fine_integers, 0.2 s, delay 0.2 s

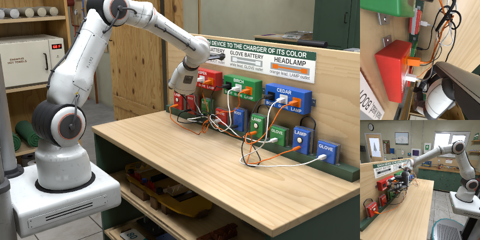R 720 323 206, 38 92 -6, -18 1 -98, 0, tips 24 53 154, 26 80 157, 9 64 89, -14 61 79, -31 59 72. Base. Camera -312 -1111 570, 55 78 -30, 81 -58 -2
71963,32332,20607,-15667,4593,-1694,0,2423,5349,15360,2593,7974,15689,934,6419,8949,-1396,6057,7937,-3106,5914,7200,0,0,0

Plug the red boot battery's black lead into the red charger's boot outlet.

73433,32288,20587,-15677,4586,-1701,0,2854,7962,13875,3130,5285,13897,935,6425,8946,-1414,6079,7915,-3047,5918,7190,17,4,-3
